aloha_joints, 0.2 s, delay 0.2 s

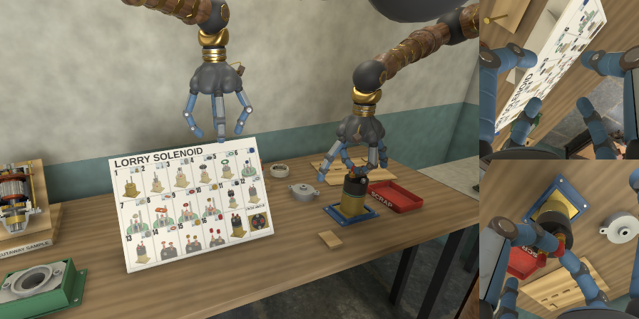R joints 26 83 -115 130 -112 77 -71, 406 -9 165, 0 0 -100, 100 -1 0, 10, tips 0 -15 163, 116 0 177, -1 15 162, -116 0 177. L joints 78 98 -99 129 -90 78 -49, 505 384 319, 0 0 -100, -17 -99 0, 83, tips 0 51 179, 52 0 179, 0 -51 178, -52 0 179. Torso joints 456. Base. Camera -191 553 569, 86 -28 -43, -32 -95 -3
[1.366, 1.705, -1.726, 2.259, -1.569, 1.366, -0.856, 0.43, 0.000, 0.051, 0.179, 0.052, 0.000, 0.179, 0.000, -0.051, 0.178, -0.052, 0.000, 0.179, 0.452, 1.440, -1.999, 2.273, -1.954, 1.341, -1.242, 0.05, 0.000, -0.015, 0.163, 0.116, 0.000, 0.177, -0.001, 0.015, 0.162, -0.116, 0.000, 0.177, 0.456, 0.000, 0.000, 0.000]

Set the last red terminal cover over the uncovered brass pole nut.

[1.367, 1.706, -1.725, 2.259, -1.568, 1.366, -0.856, 0.43, 0.000, 0.051, 0.179, 0.051, 0.000, 0.179, 0.000, -0.051, 0.178, -0.052, 0.000, 0.179, 0.453, 1.426, -2.004, 2.267, -1.967, 1.344, -1.245, 0.00, 0.000, -0.011, 0.159, 0.115, 0.000, 0.177, -0.002, 0.008, 0.157, -0.116, 0.000, 0.177, 0.456, 0.000, 0.000, 0.000]
